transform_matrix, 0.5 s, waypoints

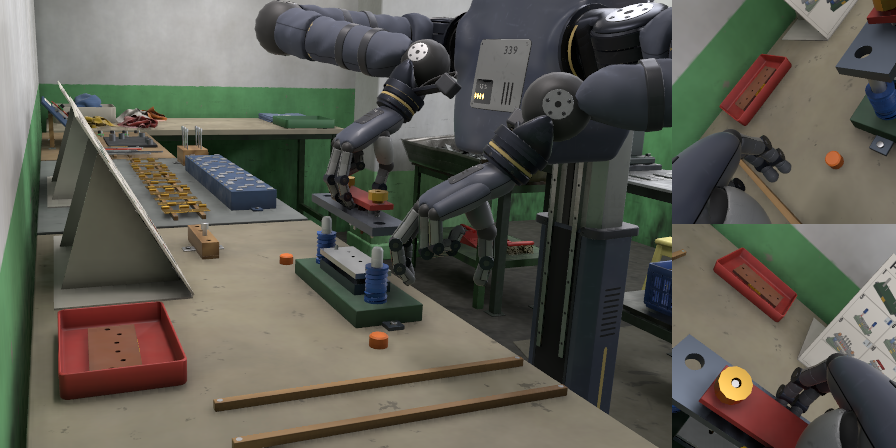R 397 41 150, 0 0 -100, 100 -9 0, 26, tips 16 26 124, 24 67 125, 5 66 125, -10 42 56, -22 42 51. L 430 299 113, 0 0 -100, -85 52 0, 67, tips 15 -6 124, 24 -87 125, 6 -88 125, -10 -41 66, -22 -39 59. Base. Camera 917 945 352, -46 -86 -23, -89 46 3
right matrix: 0.089 0.996 -0.005 0.397 0.996 -0.089 -0.001 0.041 -0.001 -0.005 -1.000 0.150; gripper: 0.026; thumb: 0.016 0.026 0.124; index: 0.024 0.067 0.125; middle: 0.005 0.066 0.125; ring: -0.010 0.042 0.056; little: -0.022 0.042 0.051
left matrix: -0.520 -0.854 0.000 0.430 -0.854 0.520 -0.004 0.299 0.004 -0.002 -1.000 0.113; gripper: 0.067; thumb: 0.015 -0.006 0.124; index: 0.024 -0.087 0.125; middle: 0.006 -0.088 0.125; ring: -0.010 -0.041 0.066; little: -0.022 -0.039 0.059
base: 0.000 0.000 0.000

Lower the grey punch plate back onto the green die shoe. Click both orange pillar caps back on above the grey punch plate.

right matrix: 0.088 0.996 -0.001 0.396 0.996 -0.088 0.003 0.041 0.002 -0.001 -1.000 0.141; gripper: 0.011; thumb: 0.021 0.070 0.102; index: 0.021 0.044 0.116; middle: 0.005 0.044 0.114; ring: -0.010 0.043 0.056; little: -0.021 0.041 0.051
left matrix: -0.520 -0.854 0.001 0.429 -0.854 0.520 -0.003 0.298 0.002 -0.002 -1.000 0.113; thumb: 0.015 -0.005 0.124; ring: -0.010 -0.040 0.065; little: -0.021 -0.039 0.059
